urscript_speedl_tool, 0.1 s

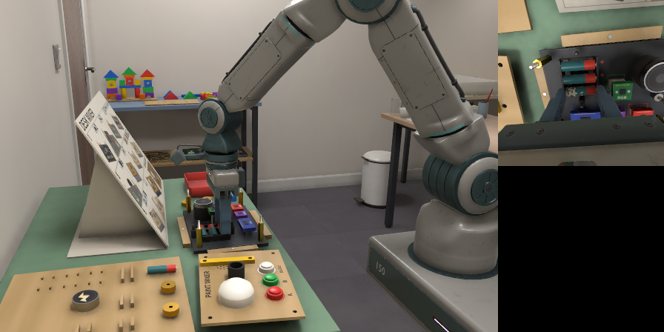R -54 386 878, 1 100 -4, -24 4 97, 49. Base. Camera 423, 0 29 96, 100 0 0

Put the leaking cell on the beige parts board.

speedl(in_tool([0.001, 0.002, -0.018, 0.22, -0.06, 0.00]), a=5)
rq_move(165)
set_base([0.000, 0.000, 0.00])
